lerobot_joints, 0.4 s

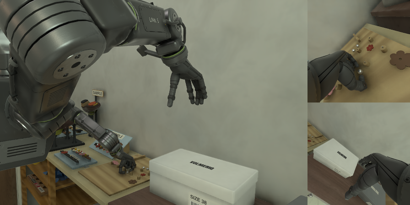R joints 37 121 -12 124 111 -64 26, 372 -373 419, 0 0 -100, 100 0 0, 81, tips 13 -10 103, 18 89 104, 3 90 105, -11 90 102, -24 88 86. L joints 76 31 -111 96 31 -57 91, 547 99 8, 0 0 -100, -100 1 0, 16, tips 14 -18 91, 14 -57 92, 6 -37 62, -8 -34 55, -18 -33 50. Torso joints 758. Base. Camera -104 -767 494, 68 72 -13, 73 -68 2
{"right_j1.pos": 36.8, "right_j2.pos": 121.1, "right_j3.pos": -11.7, "right_j4.pos": 123.9, "right_j5.pos": 111.5, "right_j6.pos": -64.2, "right_j7.pos": 25.8, "right_grip.pos": 100, "right_thumb_x.pos": 12.5, "right_thumb_y.pos": -10.4, "right_thumb_z.pos": 103.3, "right_index_x.pos": 17.7, "right_index_y.pos": 89.0, "right_index_z.pos": 104.3, "right_middle_x.pos": 3.3, "right_middle_y.pos": 89.6, "right_middle_z.pos": 105.3, "right_ring_x.pos": -10.5, "right_ring_y.pos": 89.9, "right_ring_z.pos": 102.2, "right_little_x.pos": -23.7, "right_little_y.pos": 87.8, "right_little_z.pos": 85.8, "left_j1.pos": 76.1, "left_j2.pos": 31.4, "left_j3.pos": -111.1, "left_j4.pos": 95.9, "left_j5.pos": 31.1, "left_j6.pos": -57.4, "left_j7.pos": 91.4, "left_grip.pos": 20, "left_thumb_x.pos": 13.9, "left_thumb_y.pos": -18.2, "left_thumb_z.pos": 90.8, "left_index_x.pos": 14.2, "left_index_y.pos": -57.1, "left_index_z.pos": 91.9, "left_middle_x.pos": 5.7, "left_middle_y.pos": -36.6, "left_middle_z.pos": 62.0, "left_ring_x.pos": -7.9, "left_ring_y.pos": -33.5, "left_ring_z.pos": 55.4, "left_little_x.pos": -18.0, "left_little_y.pos": -32.8, "left_little_z.pos": 49.9, "t1.pos": 758.2, "forward.pos": 0.0, "left.pos": 0.0, "turn_left.pos": 0.0}

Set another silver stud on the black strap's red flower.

{"right_j1.pos": 36.8, "right_j2.pos": 121.1, "right_j3.pos": -11.7, "right_j4.pos": 123.9, "right_j5.pos": 111.5, "right_j6.pos": -64.2, "right_j7.pos": 25.8, "right_grip.pos": 100, "right_thumb_x.pos": 12.5, "right_thumb_y.pos": -10.3, "right_thumb_z.pos": 103.3, "right_index_x.pos": 17.8, "right_index_y.pos": 89.0, "right_index_z.pos": 104.3, "right_middle_x.pos": 3.3, "right_middle_y.pos": 89.6, "right_middle_z.pos": 105.3, "right_ring_x.pos": -10.6, "right_ring_y.pos": 89.9, "right_ring_z.pos": 102.2, "right_little_x.pos": -23.7, "right_little_y.pos": 87.8, "right_little_z.pos": 85.8, "left_j1.pos": 76.0, "left_j2.pos": 31.4, "left_j3.pos": -111.1, "left_j4.pos": 95.9, "left_j5.pos": 31.0, "left_j6.pos": -57.4, "left_j7.pos": 91.5, "left_grip.pos": 12, "left_thumb_x.pos": 14.3, "left_thumb_y.pos": -23.1, "left_thumb_z.pos": 90.3, "left_index_x.pos": 15.2, "left_index_y.pos": -51.7, "left_index_z.pos": 90.9, "left_middle_x.pos": 5.7, "left_middle_y.pos": -36.7, "left_middle_z.pos": 61.2, "left_ring_x.pos": -8.9, "left_ring_y.pos": -33.5, "left_ring_z.pos": 54.9, "left_little_x.pos": -17.9, "left_little_y.pos": -32.9, "left_little_z.pos": 50.0, "t1.pos": 758.2, "forward.pos": -0.1, "left.pos": 0.2, "turn_left.pos": 0.0}
